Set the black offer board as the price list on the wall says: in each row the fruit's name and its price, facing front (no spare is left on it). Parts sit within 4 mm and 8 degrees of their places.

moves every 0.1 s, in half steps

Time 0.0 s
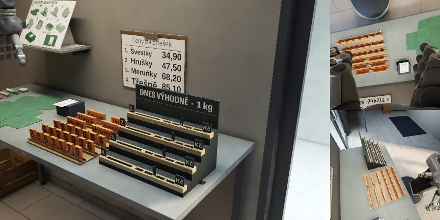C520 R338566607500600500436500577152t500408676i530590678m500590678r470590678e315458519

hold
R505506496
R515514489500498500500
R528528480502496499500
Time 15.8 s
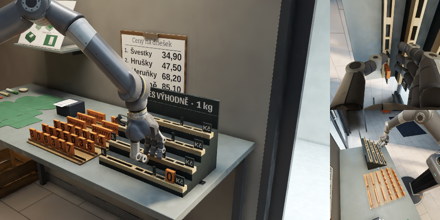C520 R480636512511598519558478578020t500494673i530537678m500537678r470537678e400510524

R410496553501498506500
R411496555502498508500
R412498554502500508500e465456529
R410498553503500507500e463458530
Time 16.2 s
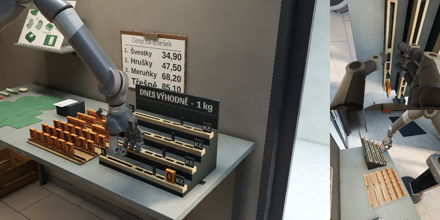C520 R460635524507598520559480578020t500494673i530537678m500537678r470537678e391497530

R410498553503500507500
R412496552503500507500
R412496554503500507500
R411498555502498508500
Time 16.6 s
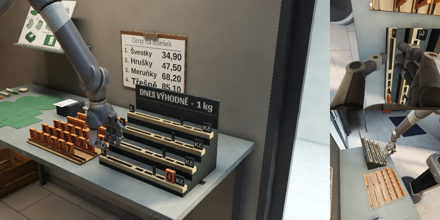C520 R442634534503597522559480578020t500494673i530537678m500537678r470537678e382488534

R411498555502498508500
R412498552503500505500
R412498552503500505500
R410496553503500507500e463476519
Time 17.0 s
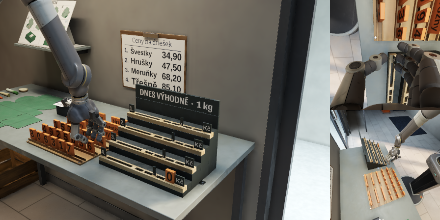C520 R422634546499597523560482578020t500494673i530537678m500537678r470537678e374481537

R411498555503500507500
R412500554
R412502552503500505500
R412504552
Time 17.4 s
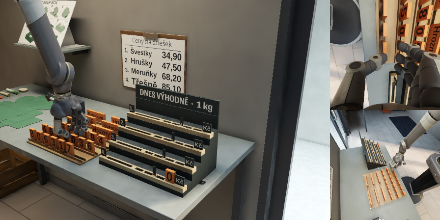C520 R400634559495597525561482577020t500494673i530537678m500537678r470537678e366476540

R423512547502498504500
R436520538502498504500
R462526522
R485528509
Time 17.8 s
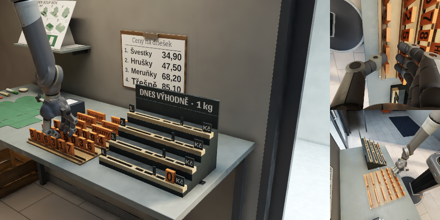C520 R388639566494596526561483578020t500494673i530537678m500537678r470537678e365477541

R496518502
R500506500
hold
hold
